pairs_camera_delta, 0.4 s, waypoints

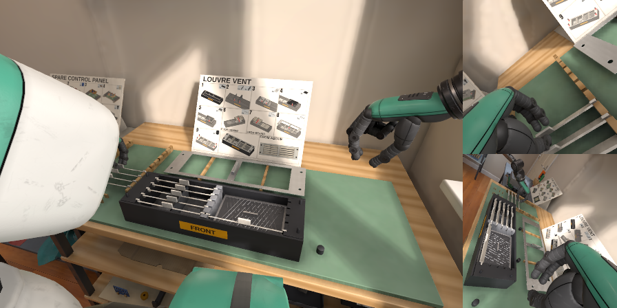R 244 3 440, -12 77 63, -75 -49 46, 15, tips 15 32 124, 23 61 125, 6 62 125, -10 41 66, -21 39 60. L -371 32 811, 4 79 61, -28 59 -76, 11, tips 15 -34 125, 23 -60 125, 6 -60 126, -10 -40 66, -21 -39 59. Base. Camera 499, -1 -85 -52

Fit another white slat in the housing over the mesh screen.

R: position x=+0 y=+0 z=+0 grip=+1 thumb thumb_x=+0 thumb_y=+0 thumb_z=+0 middle middle_x=+0 middle_y=+0 middle_z=+0 little little_x=-1 little_y=+0 little_z=-1 | L: position x=+0 y=+0 z=+0 grip=-11 thumb thumb_x=+0 thumb_y=-7 thumb_z=+0 index index_x=+0 index_y=+8 index_z=+0 middle middle_x=+0 middle_y=+9 middle_z=+0 ring ring_x=+0 ring_y=+0 ring_z=+0 little little_x=+0 little_y=+0 little_z=+0 | base forward=+0 left=+0 turn_left=+0.0
